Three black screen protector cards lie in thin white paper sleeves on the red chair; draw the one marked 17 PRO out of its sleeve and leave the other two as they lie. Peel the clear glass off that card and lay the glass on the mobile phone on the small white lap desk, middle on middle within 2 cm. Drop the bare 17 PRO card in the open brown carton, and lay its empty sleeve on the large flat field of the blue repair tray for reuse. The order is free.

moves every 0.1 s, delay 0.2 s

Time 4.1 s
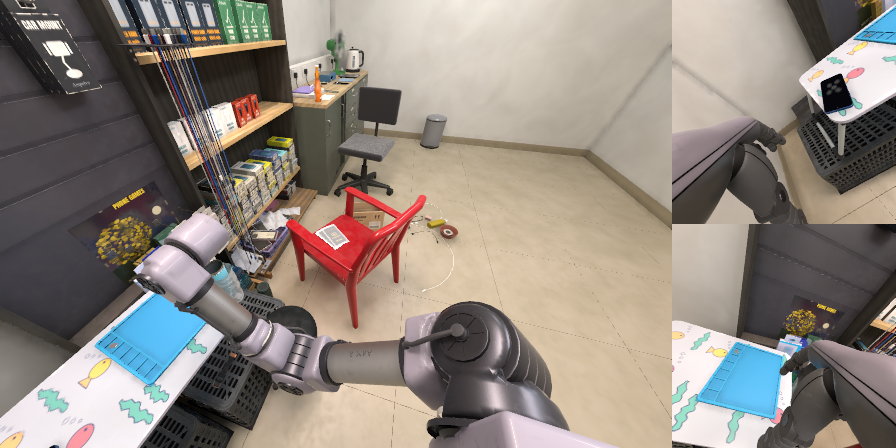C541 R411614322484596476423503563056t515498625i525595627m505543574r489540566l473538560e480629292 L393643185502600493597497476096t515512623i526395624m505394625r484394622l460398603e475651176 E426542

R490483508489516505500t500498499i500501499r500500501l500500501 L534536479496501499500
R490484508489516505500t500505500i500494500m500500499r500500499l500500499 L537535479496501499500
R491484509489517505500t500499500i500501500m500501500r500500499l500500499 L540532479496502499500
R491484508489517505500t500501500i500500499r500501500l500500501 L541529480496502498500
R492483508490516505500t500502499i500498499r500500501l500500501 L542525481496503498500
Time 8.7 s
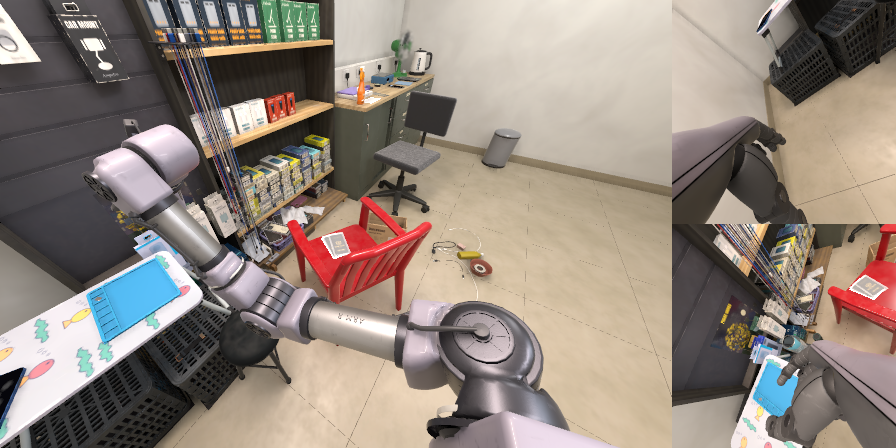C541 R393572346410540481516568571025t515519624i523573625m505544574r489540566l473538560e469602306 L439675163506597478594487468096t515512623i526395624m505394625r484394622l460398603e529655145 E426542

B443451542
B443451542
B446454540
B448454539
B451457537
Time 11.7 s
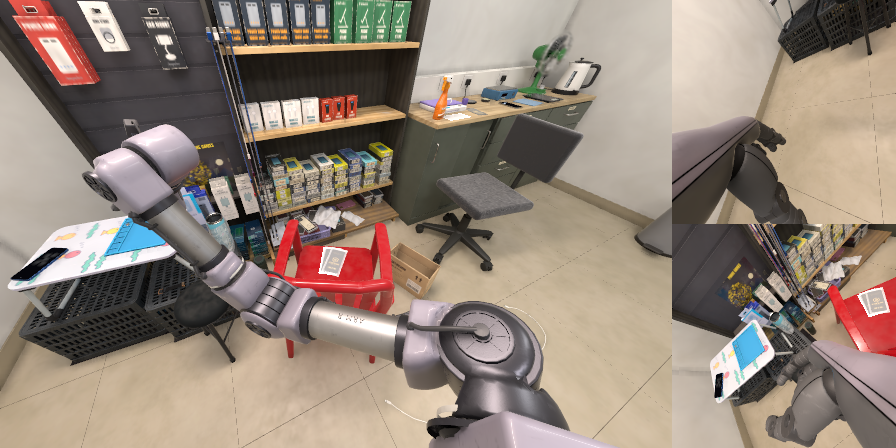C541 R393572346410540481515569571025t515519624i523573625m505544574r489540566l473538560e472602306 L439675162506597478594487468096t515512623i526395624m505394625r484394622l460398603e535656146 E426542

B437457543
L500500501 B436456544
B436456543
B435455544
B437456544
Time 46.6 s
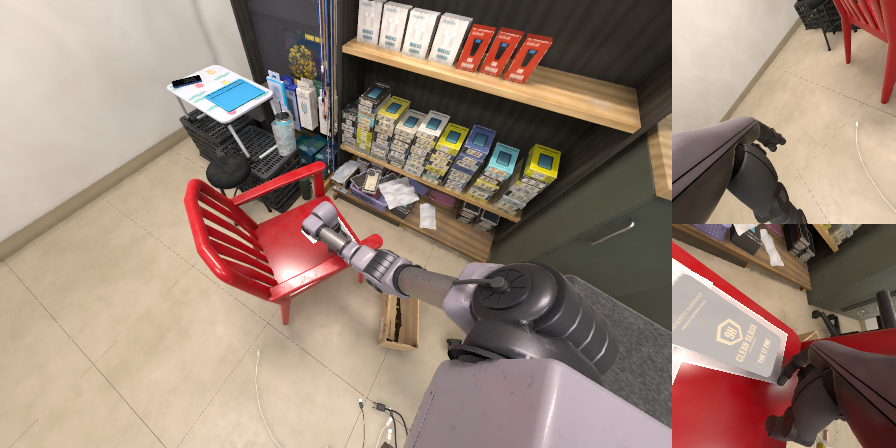C558 R502718348475587458596529502024t515519624i523572625m505544574r489540566l473538560e532642302 L420670190499597477578487439096t515512623i526395624m505394625r484394622l460398603e500650144 E446559

R503502491
hold
hold
Ri500503500
hold
R500500498
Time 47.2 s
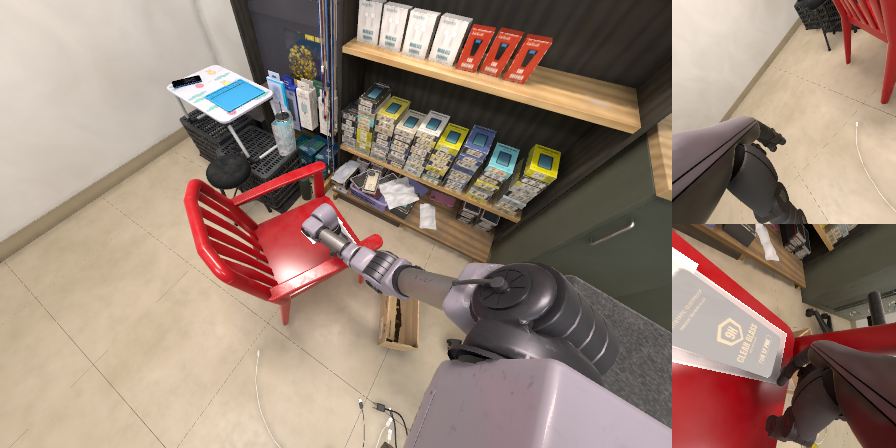C558 R503718345477586455597526501025t515519624i523573626m505544574r489540566l473538560e532642301 L420670190499597477578487439096t515512623i526395624m505394625r484394622l460398603e500650144 E446559

R500498498
R501498501i500503500
R501499505i500500499
R500500506i500498500
R499502504
R500503501
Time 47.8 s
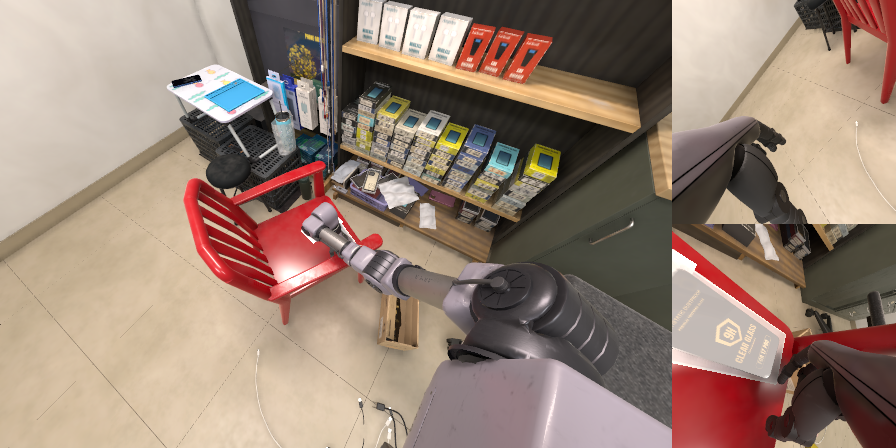C558 R503717346477586454597526501026t515519624i523575625m505544574r489540566l473538560e532641302 L420670190499597477578487439096t515512623i526395624m505394625r484394622l460398603e500650144 E446559

Ri500499500
R498501496500501499500
R493501492500503499500
R489501489501504499500
R489501489501504498500i500501500
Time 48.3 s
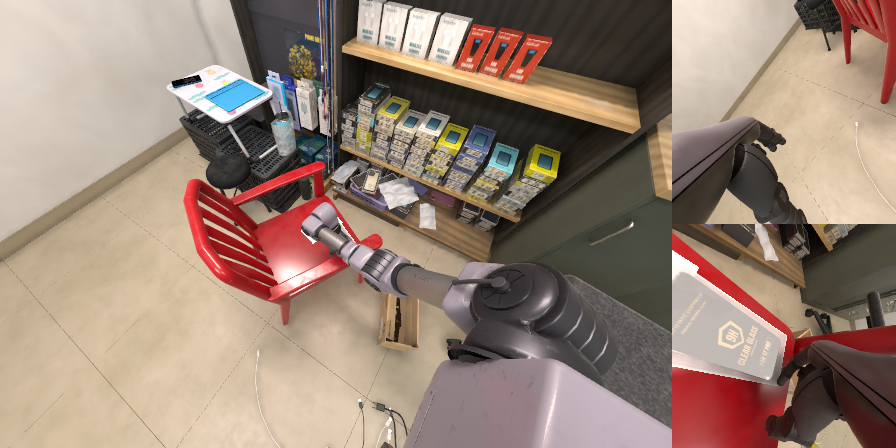C558 R502718344477586455597525498024t515519624i523573626m505544574r489540566l473538560e530641301 L420670190499597477578487439096t515512623i526395624m505394625r484394622l460398603e500650144 E446559

R490501490501504498500
R491501491501504498500
R491501491501504499500i500501500
R489501491501504499500
R488501490501504498500i500501500
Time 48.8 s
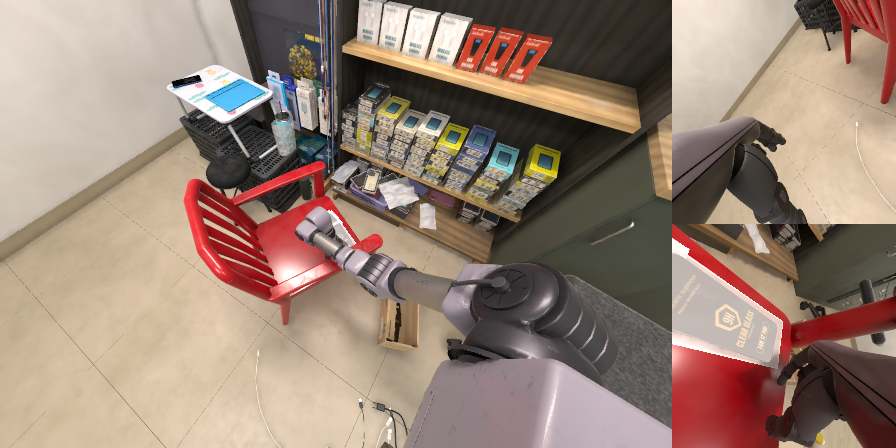C558 R497718340477588459597522493025t515519624i523573625m505544574r489540566l473538560e528642298 L420670190499597477578487439096t515512623i526395624m505394625r484394622l460398603e500650144 E446559

R488501491501504498500
R488501491501504498500
R490501493501504498500
R490501494501504499500
R489501493500504499500
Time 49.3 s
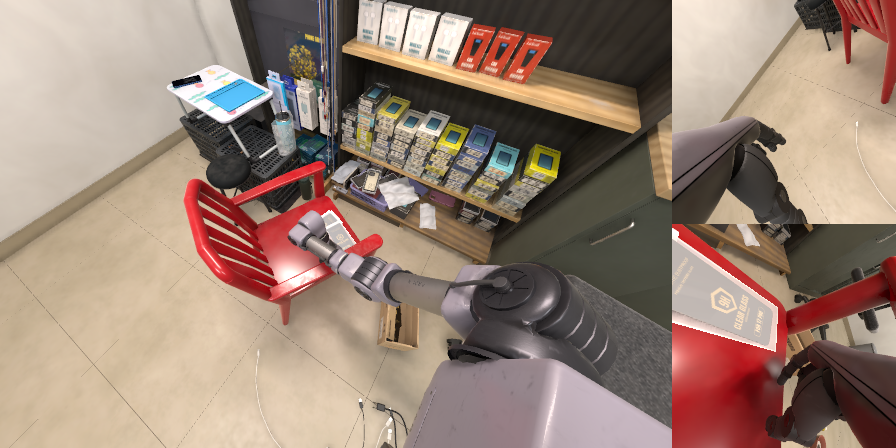C558 R492718336477590462597519486025t515519624i523574625m505544574r489540566l473538560e523641296 L420670190499597477578487439096t515512623i526395624m505394625r484394622l460398603e500650144 E446559

R487501492500504499500
R487501493501504498500
R490501495
R494501497i500500501
hold
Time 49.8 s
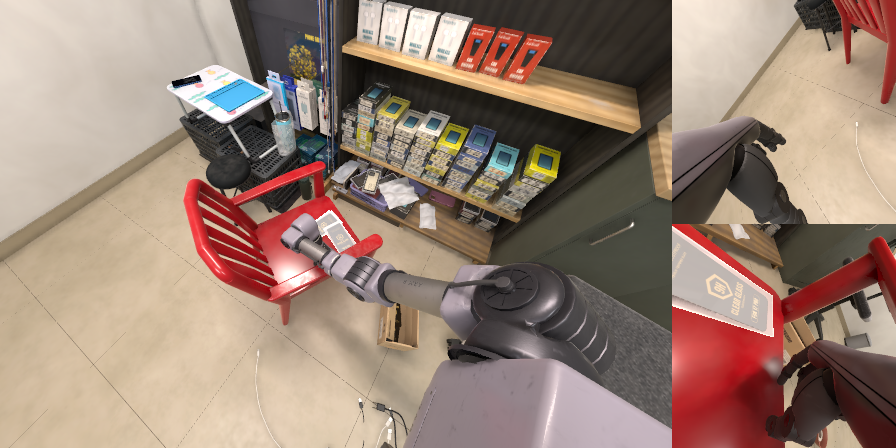C558 R486719333478591465597516480025t515519624i523574625m505544574r489540566l473538560e518638296 L420670190499597477578487439096t515512623i526395624m505394625r484394622l460398603e500650144 E446559

hold
R501500499
R501496501
R504491503500500501500
R512491509501498502500i500500499
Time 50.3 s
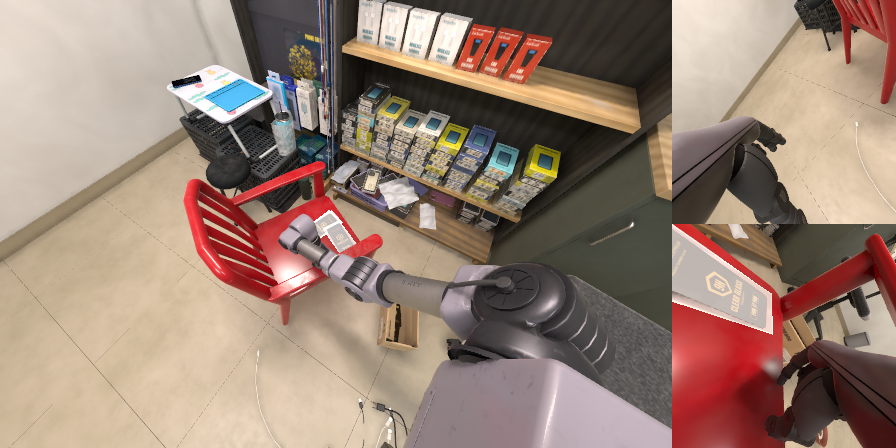C558 R486717333477591465597516480025t515519624i523574626m505544574r489540566l473538560e518639296 L420670190499597477578487439096t515512623i526395624m505394625r484394622l460398603e500650144 E446559

R520496515502495503500
R525499518502494504500
R525499519502494505500
R525499519502495504500
R524499519502495504500
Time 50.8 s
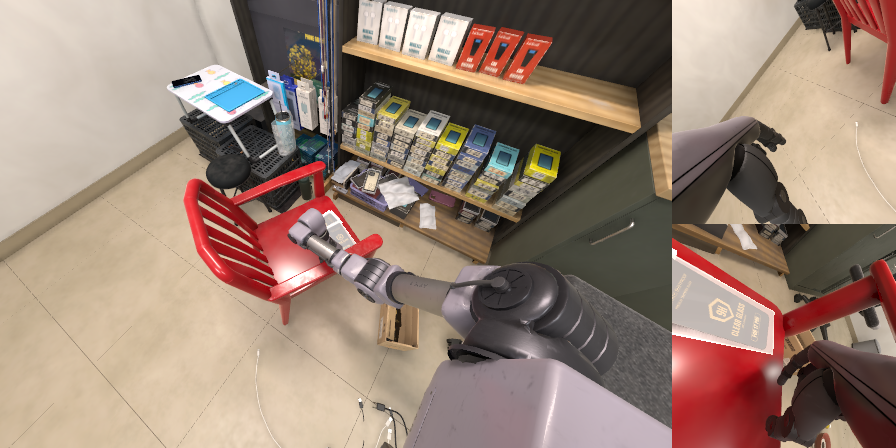C558 R495715340475590466597522488025t515519624i523574625m505544574r489540566l473538560e529643296 L420670190499597477578487439096t515512623i526395624m505394625r484394622l460398603e500650144 E446559

R522500517501495504500
R519501514501495503500
R511504508501497502500
R503506503
R499505499
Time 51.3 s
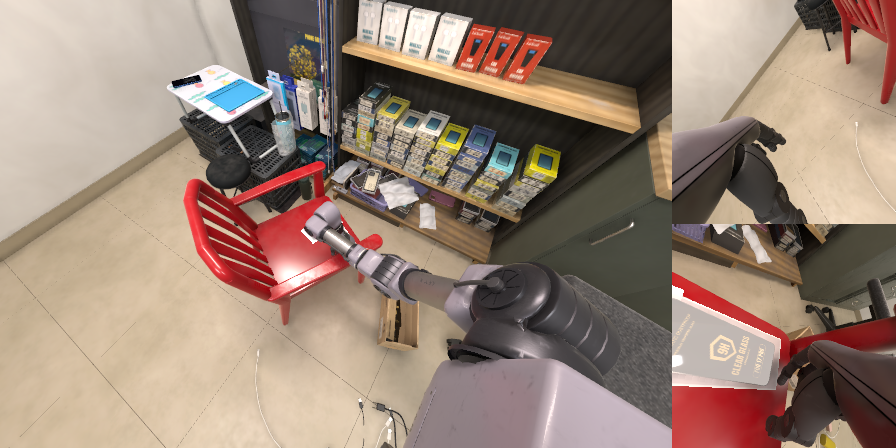C558 R505716348472590465596528496025t515519624i523574625m505544574r489540566l473538560e538645299 L420670190499597477578487439096t515512623i526395624m505394625r484394622l460398603e500650144 E446559

hold
R500501500
hold
hold
hold
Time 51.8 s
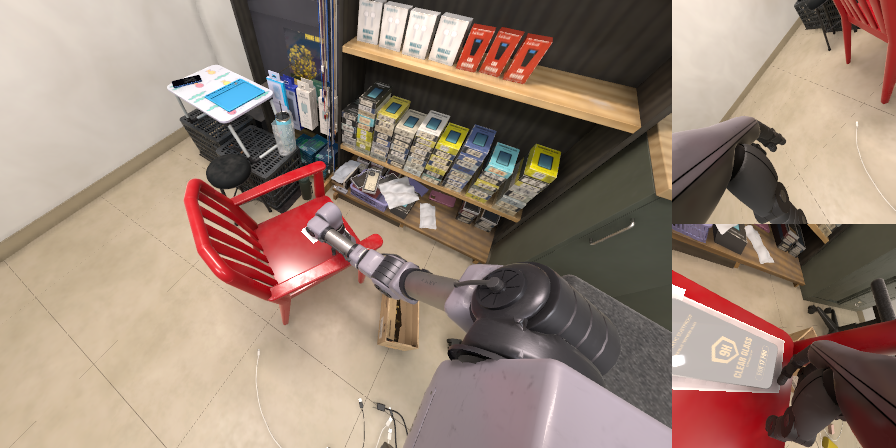C558 R505717348472590466596528496025t515519624i523574625m505544574r489540566l473538560e538645299 L420670190499597477578487439096t515512623i526395624m505394625r484394622l460398603e500650144 E446559

hold
R500501500
hold
R500502500
hold
R499501500
R500501500
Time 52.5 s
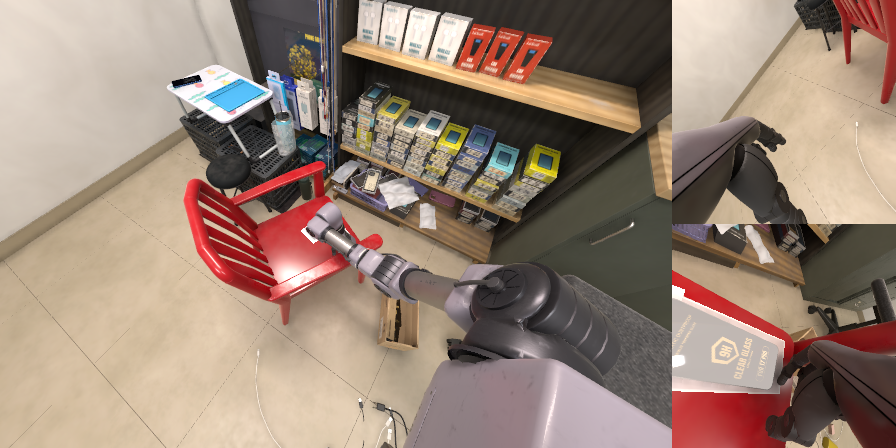C558 R505718348472590466596528496025t515519624i523574625m505544574r489540566l473538560e537645299 L420670190499597477578487439096t515512623i526395624m505394625r484394622l460398603e500650144 E446559

R500502500
hold
R500500500
Ri500501501
hold
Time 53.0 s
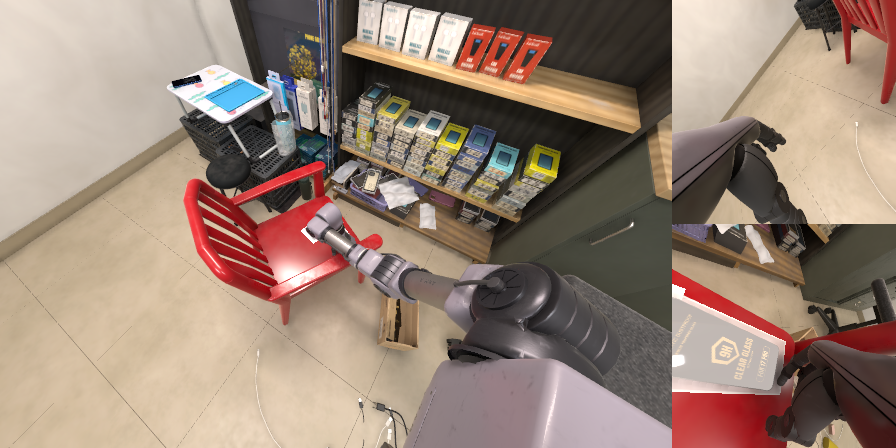C558 R505718348472590466596528496025t515519624i523573625m505544574r489540566l473538560e537644299 L420670190499597477578487439096t515512623i526395624m505394625r484394622l460398603e500650144 E446559

R500500500
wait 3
R499501499i500502500
R497501497500501500500
R494501493
R491501490
R490501488
R491501489
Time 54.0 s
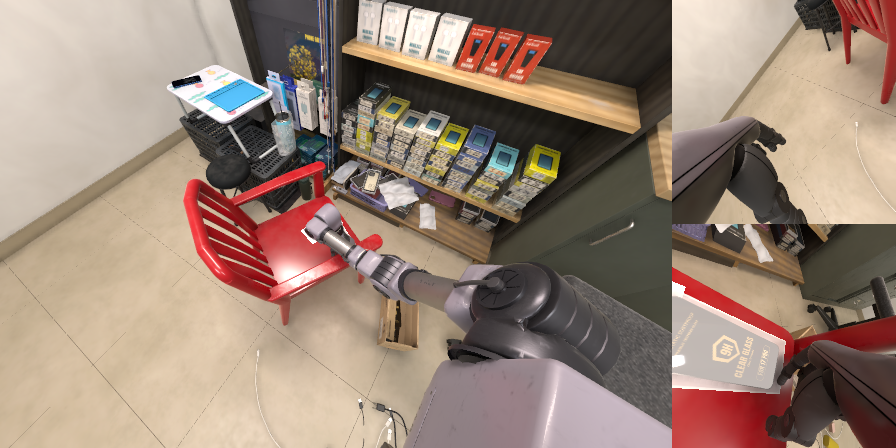C558 R503718346472590466596528495025t515519624i523574626m505544574r489540566l473538560e536645298 L420670190499597477578487439096t515512623i526395624m505394625r484394622l460398603e500650144 E446559

R492501491
R492501492
R492501492
R490501491
R489501490
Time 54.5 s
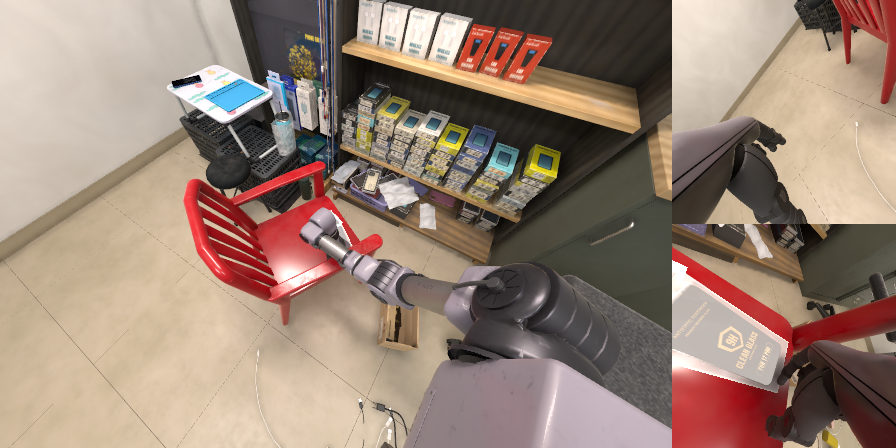C558 R499718342472590466596528495025t515519624i523574626m505544574r489540566l473538560e534646295 L420670190499597477578487439096t515512623i526395624m505394625r484394622l460398603e500650144 E446559

R489501491
R490501492i500500499
R491501493i500500499
R492501493i500499500
R492500494i500500501
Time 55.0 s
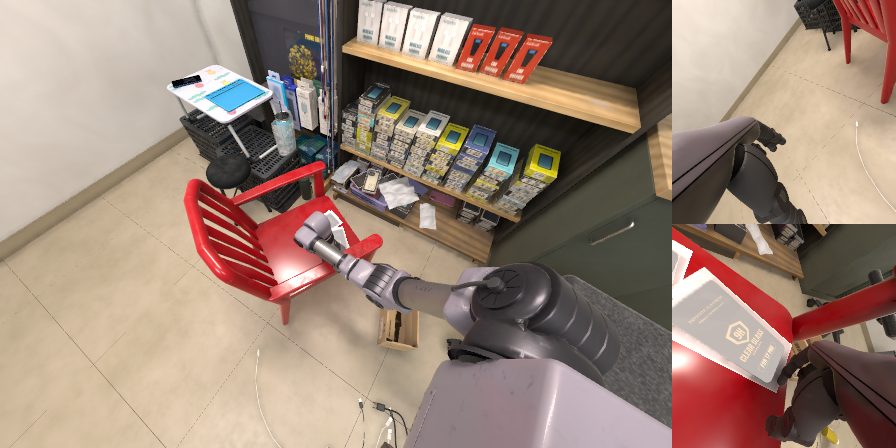C558 R494718338472590466596528495025t515519624i523574625m505544574r489540566l473538560e531646292 L420670190499597477578487439096t515512623i526395624m505394625r484394622l460398603e500650144 E446559

R492500494
R490500494
R488500493
R488501493
R490501494
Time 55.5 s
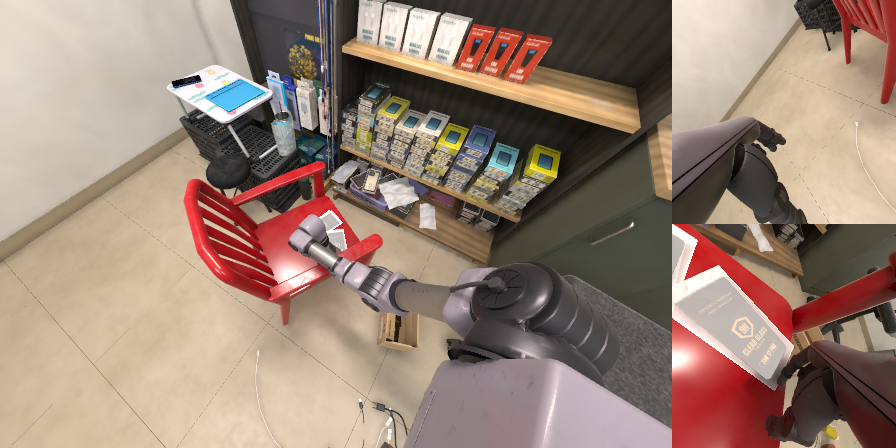C558 R489718335472590466596528495025t515519624i523573626m505544574r489540566l473538560e528645291 L420670190499597477578487439096t515512623i526395624m505394625r484394622l460398603e500650144 E446559

R495501496
hold
hold
R498495502i500501500
R497489506
R499488517502499501500
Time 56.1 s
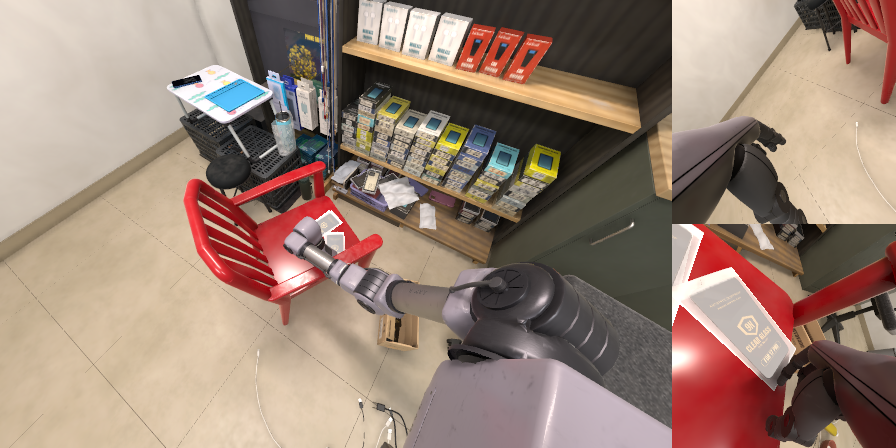C558 R487717333472590466596528495025t515519624i523573626m505544574r489540566l473538560e526645290 L420670190499597477578487439096t515512623i526395624m505394625r484394622l460398603e500650144 E446559

R505491527503498502500
R512493536505498504500
R517496539506498505500
R521499540507498506500
R521499540508498506500
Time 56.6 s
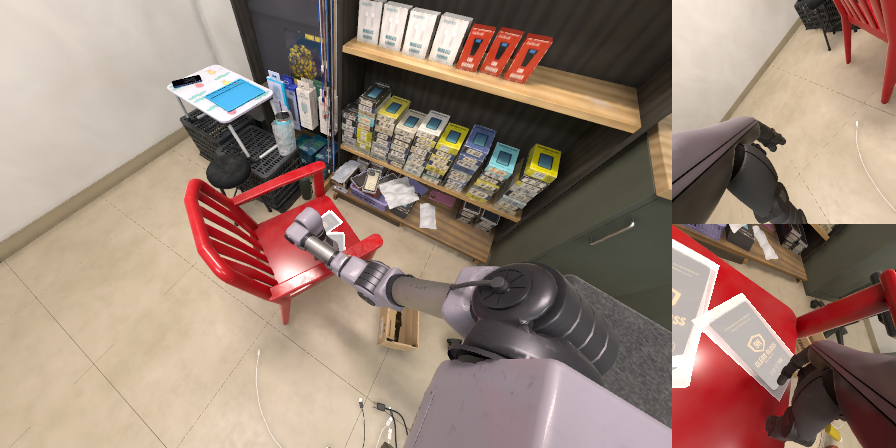C558 R489713345469590470595532499025t515519624i523574626m505544574r489540566l473538560e529643297 L420670190499597477578487439096t515512623i526395624m505394625r484394622l460398603e500650144 E446559

R520499540508497505500
R519498540508497505500
R518499539507498506500
R517500536507498505500
R512505523
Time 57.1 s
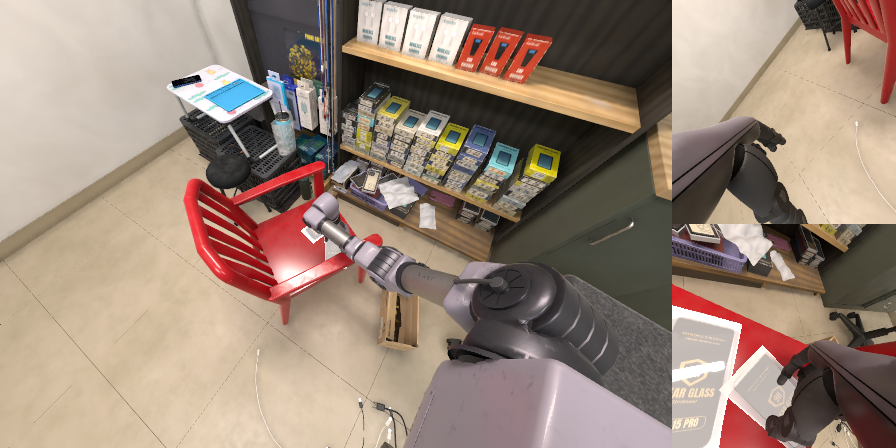C558 R500713368461590480591541508025t515519624i523574626m505544574r489540566l473538560e537641306 L420670190499597477578487439096t515512623i526395624m505394625r484394622l460398603e500650144 E446559

R505509509502499501500
R499509499
R498504498
hold
hold
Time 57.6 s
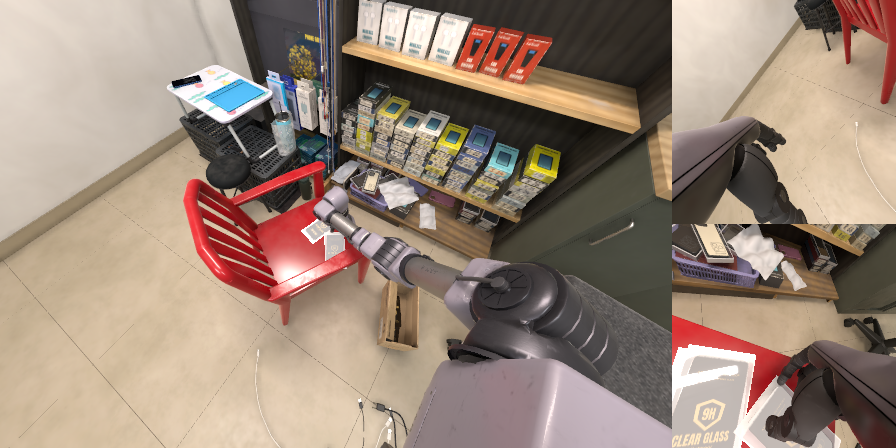C558 R502715374459589483589544512025t515519624i523574626m505544574r489540566l473538560e538639309 L420670190499597477578487439096t515512623i526395624m505394625r484394622l460398603e500650144 E446559

hold
hold
R500501500
R501503501
R502504502500501500500
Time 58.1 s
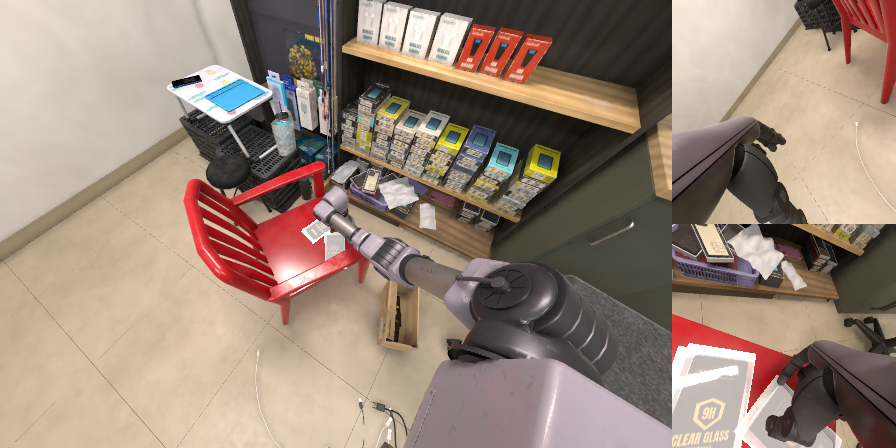C558 R502716374459590483589543512025t515519624i523574626m505544574r489540566l473538560e538639309 L420670190499597477578487439096t515512623i526395624m505394625r484394622l460398603e500650144 E446559

R502503502
R501502501
hold
R500502499
hold
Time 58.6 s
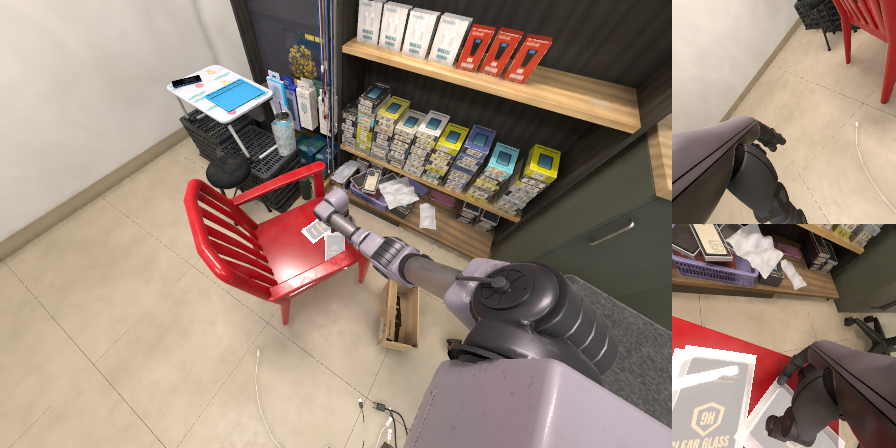C558 R503717375459590484589543511025t515519624i523574626m505544574r489540566l473538560e537639309 L420670190499597477578487439096t515512623i526395624m505394625r484394622l460398603e500650144 E446559

R500502500
hold
R500502500
hold
R500500500
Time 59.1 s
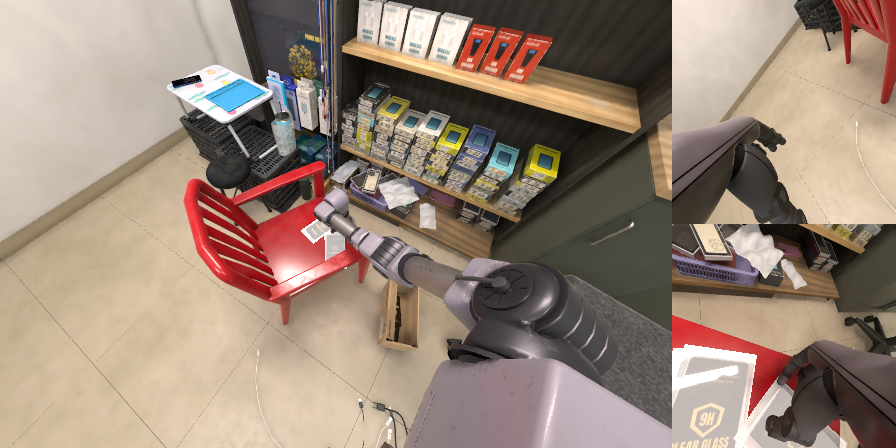C558 R503718375459590484589543511025t515519624i523573626m505544574r489540566l473538560e537638310 L420670190499597477578487439096t515512623i526395624m505394625r484394622l460398603e500650144 E446559

Ri500501500
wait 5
R499500499
R498501499501499501500
R494501496500496501500i500501500
R490500494500493501500
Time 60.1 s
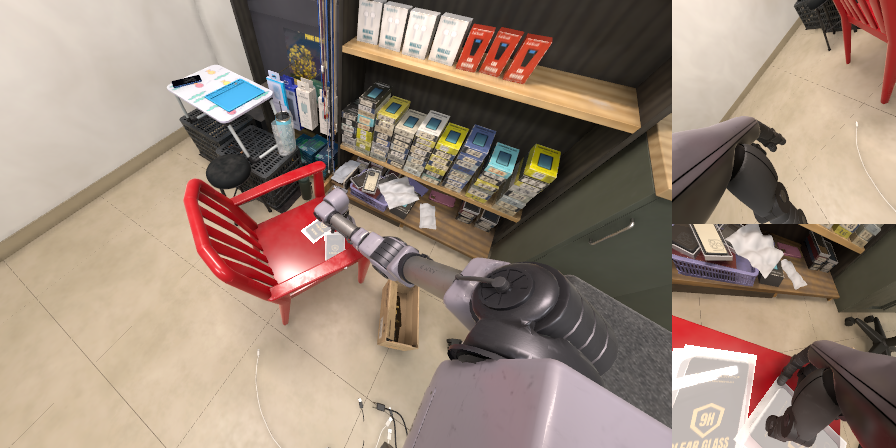C558 R503718375459590484589543511025t515519624i523573625m505544574r489540566l473538560e537639309 L420670190499597477578487439096t515512623i526395624m505394625r484394622l460398603e500650144 E446559

R487500493500492501500i500502501
R487500493500492501500i500501501
R487500493499492501500
R487501492499492501500
R487501492500492501500
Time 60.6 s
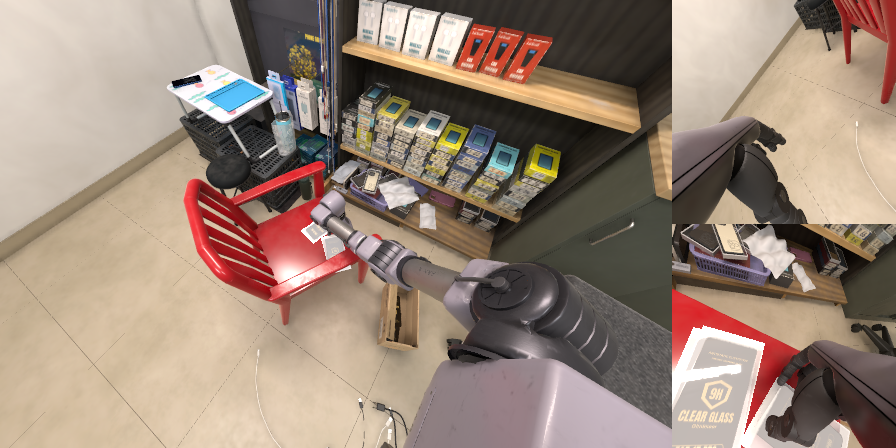C558 R498717371459589479587545522025t515519624i523574626m505544574r489540566l473538560e535639307 L420670190499597477578487439096t515512623i526395624m505394625r484394622l460398603e500650144 E446559

R487501492500492501500
R489501492499493500500i500501500
R491501493499492500500
R491501493499492501500
R489500492500492501500i500502500
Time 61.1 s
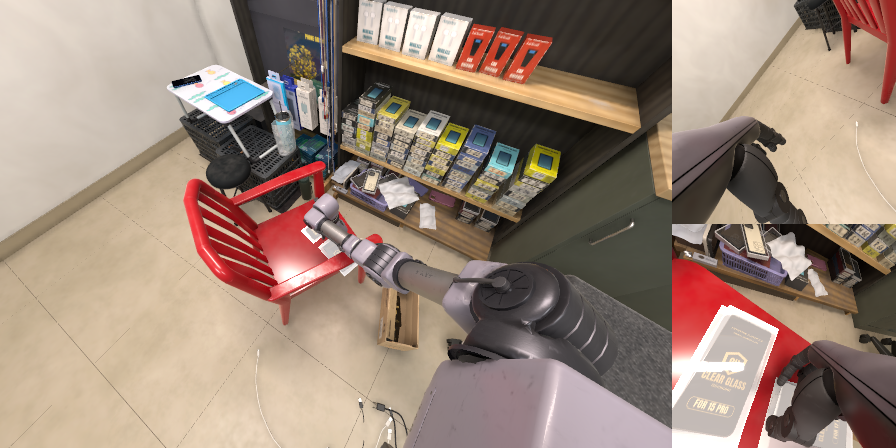C558 R491717367463588472582546534025t515519624i523573626m505544574r489540566l473538560e531640305 L420670190499597477578487439096t515512623i526395624m505394625r484394622l460398603e500650144 E446559

R488500491500492501500
R488501491499492501500
R488501492499493501500
R488501492499493501500i500501500
R488500491500492501500
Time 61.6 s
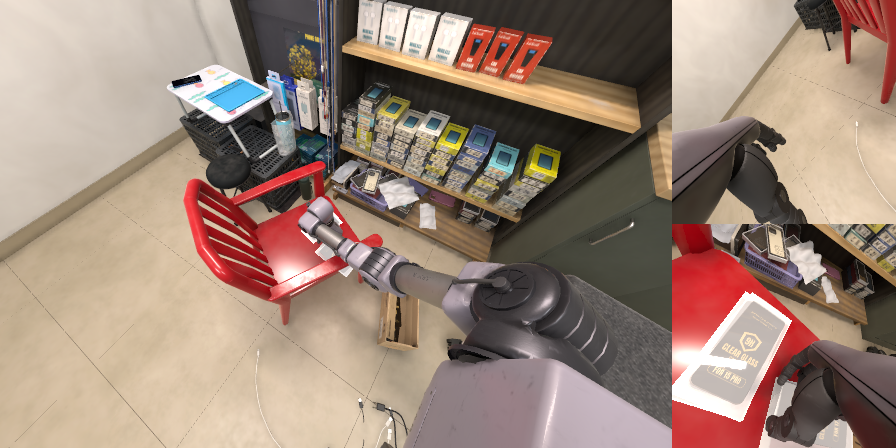C558 R487717364465588467576547544025t515519624i523574626m505544574r489540566l473538560e529640302 L420670190499597477578487439096t515512623i526395624m505394625r484394622l460398603e500650144 E446559

R488500490500492501500
R488501490499492501500
R488501491499492501500
R489500492500492501500i500501500
R489500491500492501500
